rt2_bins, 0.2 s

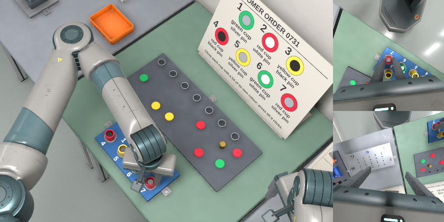R 662 38 216, 0 0 -100, 0 100 0, 128. L 408 282 49, 0 0 -100, -89 45 0, 29. Camera 323 -109 1267, 14 43 -89, 96 -30 1

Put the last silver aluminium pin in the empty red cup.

0 128 128 128 128 128 128 0 128 128 128 128 128 128 198
